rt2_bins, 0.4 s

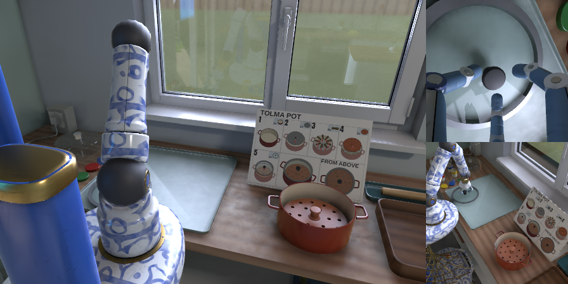R 385 258 55, 5 40 -92, 91 35 20, 48, tips 0 -32 146, 28 16 147, -28 16 146. Base. Camera -427 -357 702, 85 27 -45, 30 -95 1

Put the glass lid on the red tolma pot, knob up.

0 128 131 115 128 128 128 168 128 128 128 128 128 128 128 128 128 128 128 128
